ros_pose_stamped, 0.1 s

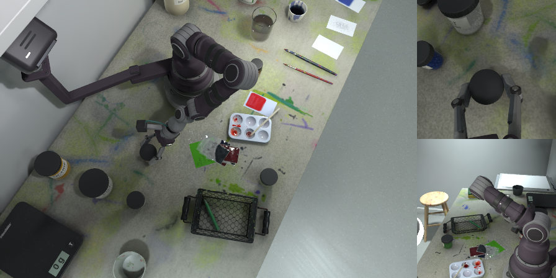R 176 -175 44, 12 -64 -76, -98 -18 0, 47. Camera 444 -87 913, -28 9 -95, 28 96 1
pose: {position: {x: 0.1760, y: -0.1747, z: 0.0443}, orientation: {x: 0.719, y: -0.600, z: 0.269, w: 0.223}}
gripper: {position: 0.0471}

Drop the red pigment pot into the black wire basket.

pose: {position: {x: 0.1760, y: -0.1747, z: 0.0473}, orientation: {x: 0.720, y: -0.600, z: 0.269, w: 0.222}}
gripper: {position: 0.0370}
